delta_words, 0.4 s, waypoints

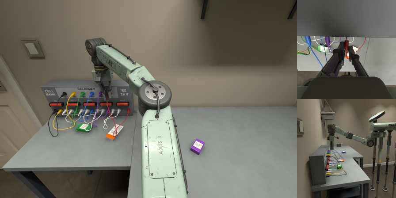R -220 336 580, 0 100 6, 100 0 3, 10. Base. Camera 518, 0 53 85, 100 0 0

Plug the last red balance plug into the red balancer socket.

R up 1 away 19 tipaway 1 close 10 B500500500
